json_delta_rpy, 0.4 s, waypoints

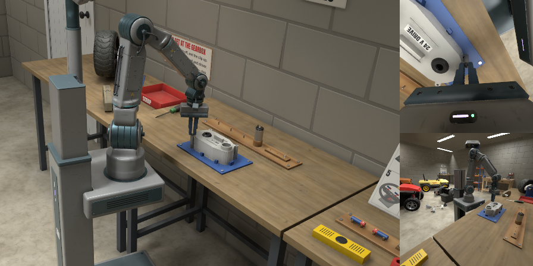R 373 54 82, -1 0 -100, -93 38 1, 7. Base. Camera -498 -1463 888, 47 78 -42, 87 -48 7

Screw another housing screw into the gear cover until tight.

{"arm": {"position": {"x": 1.0, "y": -1.9, "z": -0.1}, "rotation": {"roll": -0.3, "pitch": -0.5, "yaw": -45.0}, "grip": 0.00}, "base": {"forward": 0.1, "left": 0.0, "turn_left": 0.0}}
